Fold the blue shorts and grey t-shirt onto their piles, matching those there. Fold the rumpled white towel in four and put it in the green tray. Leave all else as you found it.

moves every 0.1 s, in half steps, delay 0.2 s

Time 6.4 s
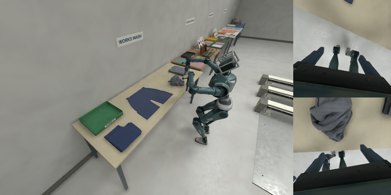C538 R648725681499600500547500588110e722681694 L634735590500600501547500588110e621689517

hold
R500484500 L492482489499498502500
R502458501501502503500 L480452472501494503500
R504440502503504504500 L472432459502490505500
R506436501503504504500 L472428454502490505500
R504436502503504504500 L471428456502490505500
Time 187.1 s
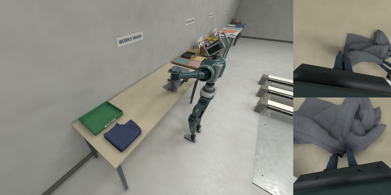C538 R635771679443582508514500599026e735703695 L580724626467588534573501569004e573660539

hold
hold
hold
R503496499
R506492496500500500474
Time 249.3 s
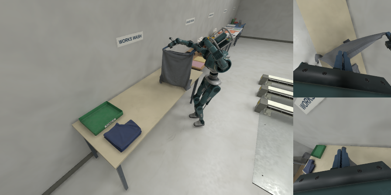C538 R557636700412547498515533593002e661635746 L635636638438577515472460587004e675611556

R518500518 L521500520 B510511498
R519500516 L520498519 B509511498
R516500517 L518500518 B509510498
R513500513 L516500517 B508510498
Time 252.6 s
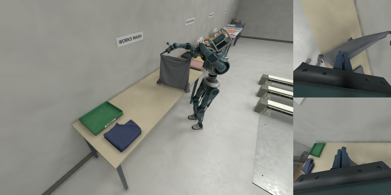C538 R548652689414550498517533593002e652641738 L626652627444582514469464588004e660616546

R479542471499500497500 L477542470499500493500
R477540470499500497500 L477544470499500493500e504524475
R477540470 L477542470498500495500
R477542470498502499500 L477540470498500495500
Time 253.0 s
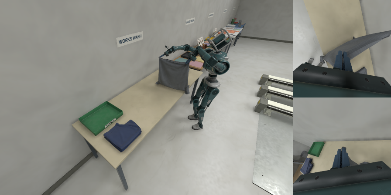C538 R543661683415552497518534592002e648644731 L621661620448585512466467588004e659622541

R477542470 L477542470499498493500
R477542470499500497500 L478542469499498493500
R477542470 L477542470499500493500
R480542469 L477542470498500495500
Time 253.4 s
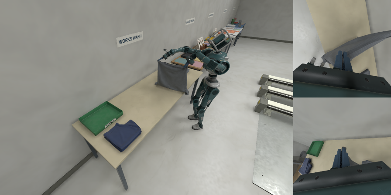C538 R538670676415553498519535592002e644648724 L616670614452587511464469588004e660627536

R479542471498502499500 L477542470498500495500
R478538473 L479540471498500495500
R487524482 L486526479
hold
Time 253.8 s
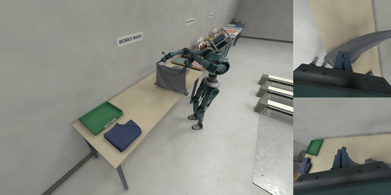C538 R532680669416554498520535591002e640653713 L611680607457590510463472589004e660635531

hold
hold
hold
hold
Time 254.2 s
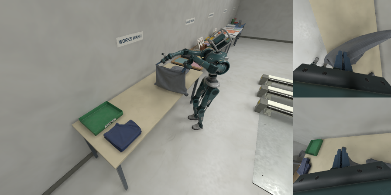C538 R532682669416554498520535591002e640654712 L610682606457590510463472589004e660635531

hold
hold
hold
hold
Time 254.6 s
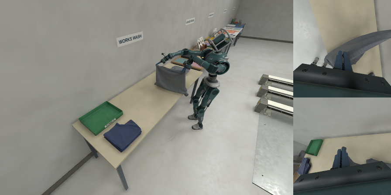C538 R532682669416554498520535591002e640654712 L610682606457590510463472589004e660635531

hold
hold
hold
hold
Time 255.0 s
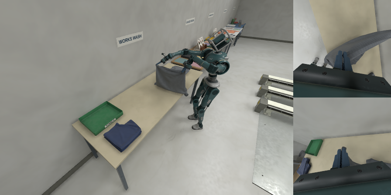C538 R532682669416554498520535591002e640654712 L610682606457590510463472589004e660635531

hold
hold
hold
hold
hold
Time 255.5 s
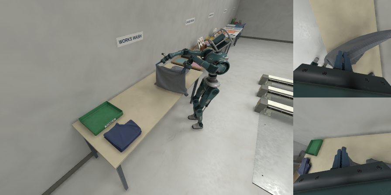C538 R532682669416554498520535591002e640654712 L610682606457590510463472589004e660635531

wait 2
L501500503
R501500503 L503500504 B501501500
R504500506 L504500506 B502503500
R504500506 L504500504 B503503500
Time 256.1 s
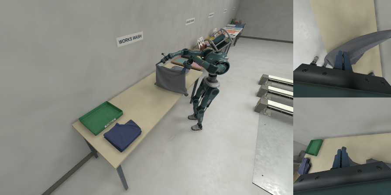C538 R532682669416554498520535591002e640654712 L610682607457590510463472589004e660635531

hold
R502500501 L502498501 B501501500
R503500504 L503498504
R504498504 L504498504 B501502500
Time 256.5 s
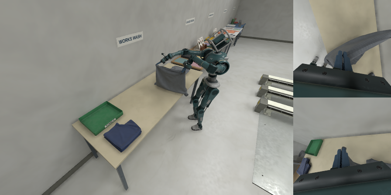C538 R531682669416554498520535591002e639654713 L610682606457590510463472589004e659635530

R504500504 L504500506 B502503500
R505500507 L505500507 B503504500
R504500509 L507500508 B503504500
R508500511 L509500509 B504504500
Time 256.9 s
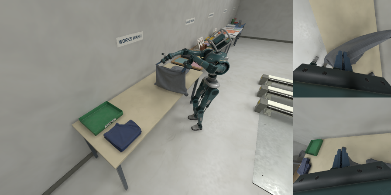C538 R532681669416554498520535591002e639654713 L610681607457590510463472589004e658635530

R510500512 L510500512 B504505500
R509500513501500498500 L509500513 B505506501
R509500513 L510500512 B505507501
R512500513 L512500513 B506507500
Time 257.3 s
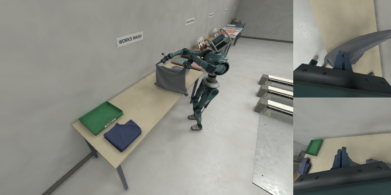C538 R532682669416554498520535591002e639654715 L610681607457590510463472589004e656634530

R512500515 L512500515 B506507500
R512500517 L512500517 B506507500
R512500517 L512500515e496488512 B506508500
R512500515 L514500516 B507509500
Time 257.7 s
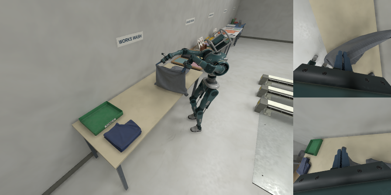C538 R532681669416555498520535592002e637653716 L610681607457590510463472589004e652633529

R514500516 L514500516501500498500 B507509501
R513502518 L513500518 B507508501
R513500518 L513500518 B507508500
R515500519 L515498519 B507509500
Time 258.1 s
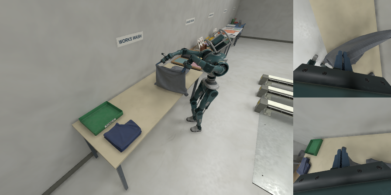C538 R532682668416555498520535592002e636653717 L610682606457590510462472588004e648632527

R513500518 L512498517 B507509500
R512502515 L512500515 B507508500
R512500517 L514500516 B507508500
R511500519 L513500518 B506508501
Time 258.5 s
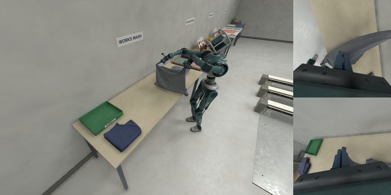C538 R532681668416555498520535592002e635653718 L610681606457590510462472588004e644630527

R500500500 L499500502 B500500500
R501500503
hold
hold
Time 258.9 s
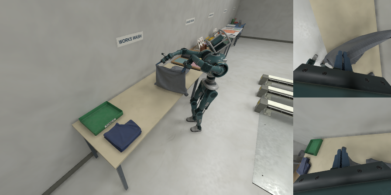C538 R532681669416555498520535592002e635653718 L610681607457590510463472588004e642630527

hold
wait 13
R496502498 L496500498 B499499500
R496500496 L494500495 B498498500
R494500495 L492500494 B500500500
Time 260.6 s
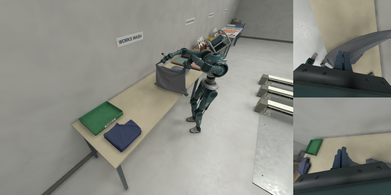C538 R532681669416555498520535592002e635653718 L610681606457590510463472588004e642630527

hold
hold
hold
hold
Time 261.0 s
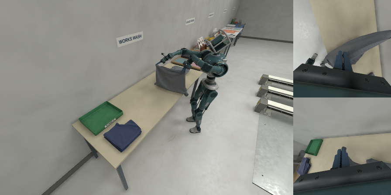C538 R531681668416555498520535592002e635653717 L609681606457590510463472588004e642630526

hold
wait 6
R498500504 L498500504
R496500507 L496500507 B499502500
R494500512 L495500511 B497505500
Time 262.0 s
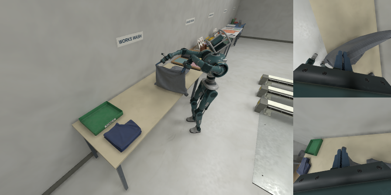C538 R531681668416555498520535592002e635653717 L609681605457590510462472588004e642630526

R491500513 L491500513 B495507500
R491498513 L490498515 B494509500
R488500519 L487498521 B493510500
R485500526 L486500524 B492511500
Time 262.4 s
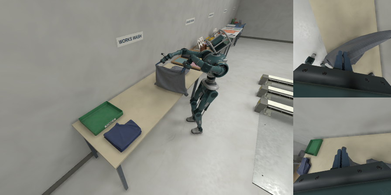C538 R531682668416555498520535592002e636653716 L609681606458590510462472588004e642630526

R485500526 L485500526 B492512500
R485498526 L485500526 B492513500
R483500525 L483500525 B492513501
R483500525 L484502523 B491513501
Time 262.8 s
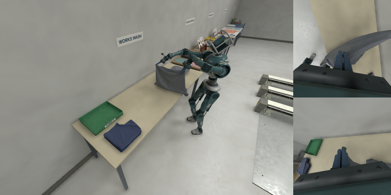C538 R531681668416555498520535592002e639654711 L609681606458590510462472588004e643630526

R485500526 L486500524 B492512500
R486500522 L489498521 B493511500
R487500521 L488498519 B494509500
R490500515 L488500514 B495507500
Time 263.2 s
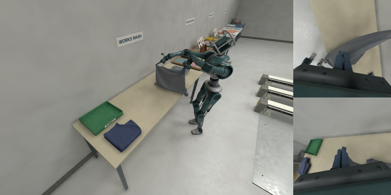C538 R531682668416555498520535592002e642654706 L609681606458590510462472588004e644630526

R493498510 L492500512 B496505500
R496498507 B497504500
L498500504
R499500502
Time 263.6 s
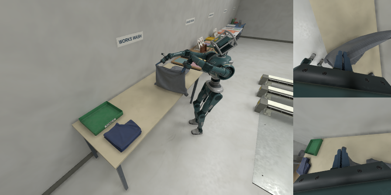C538 R531681668416555498520535592002e644654702 L609681606458590510462472588004e645630526

hold
hold
hold
hold
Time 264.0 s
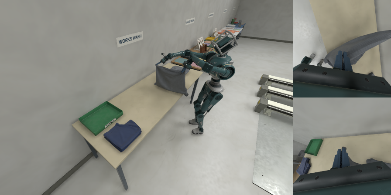C538 R531682668416555498520535592002e645654702 L609681606458590510462472588004e645630526

L500500500
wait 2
B501501500
B504505500
B509512500
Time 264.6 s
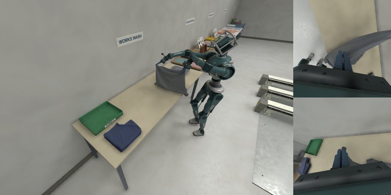C538 R531682668416555498520535592002e645654702 L609681606458590510462472588004e645630526

B514519500
B518525500
B522529500
B524532500
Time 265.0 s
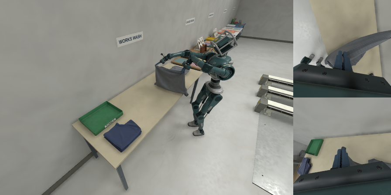C538 R528681664416555497520535592002e642654697 L606681602457590510462472588004e641630522

B526534500
B526535500
B525534500
B522531500
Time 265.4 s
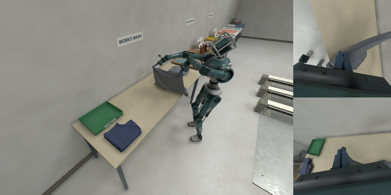C538 R518682650416555498520535592002e631654684 L596681588457590510462472588004e631630509

B519526500
B515520500
B511514500
B506508500
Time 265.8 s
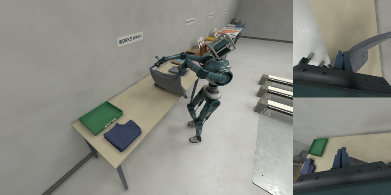C538 R507682636416555498520534592002e620654669 L585681573458590510462472588004e620630494

hold
hold
hold
hold
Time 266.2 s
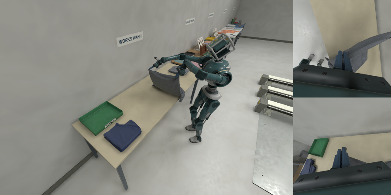C538 R505682633416555498520534592002e619654667 L583681571458590510462472588004e618630491

hold
hold
hold
hold
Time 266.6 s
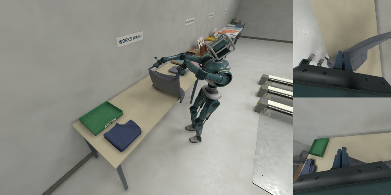C538 R505682633416555498520535592002e619654667 L583681571458590510462472588004e619630492

hold
hold
hold
hold
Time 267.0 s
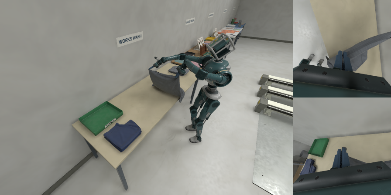C538 R505682633416555498520535592002e619654667 L583681571458590510462472588004e619630492

hold
hold
hold
hold
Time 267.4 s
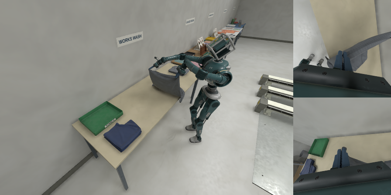C538 R505682633416555498520535592002e619654667 L583681571458590510462472588004e619630492

hold
hold
hold
hold
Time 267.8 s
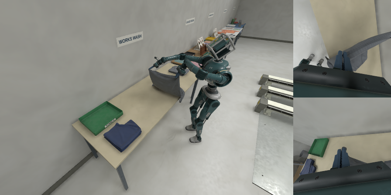C538 R505682633416555498520535592002e619654667 L583681571458590510462472588004e619630492

hold
hold
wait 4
R500504500 L500504500
R500514500e500514500 L500514500e500514500
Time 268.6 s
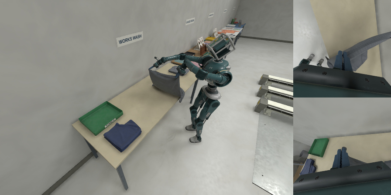C538 R505682633416555498520535592002e619654667 L583681571458590510462472588004e619630492

R500526500e500528500 L500526500e500528500
R500538500e500538500 L500538500e500538500
R500546500e500542500 L500546500e500544500
R500554500e500548500 L500556500e498550499
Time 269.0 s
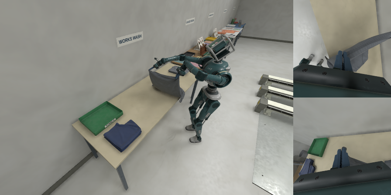C538 R505686633416555498520535592002e619657667 L583685571458590510462472588004e618633492

R500548500e500548500 L500550500e500546500
R500546500e500546500 L500546500e500544500
R500544500e500544500 L502542501e500544500
R500544500e500544500 L502542501e500544500
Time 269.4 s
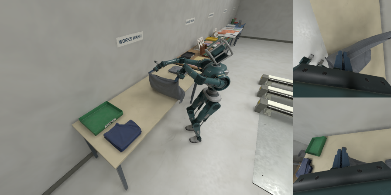C538 R505696633416555497520535592002e619667667 L583696571458590510462472588004e618643492

R500544500e500544500 L500542500e500544500
R500542500e500544500 L500542500e500544500
R500544500e500544500 L500544500e500544500
R500544500e500544500 L500544500e500544500
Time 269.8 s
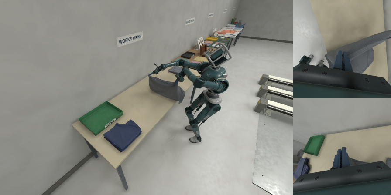C538 R505706633416555498520535592002e619676667 L583705571458590510462472588004e618652492

R500542500e500544500 L500542500e501542498
R500542500e500542500 L500542500e501542498
R500544500e500544500 L501542498e501544498
R500540500e500542500 L501540498e501544498
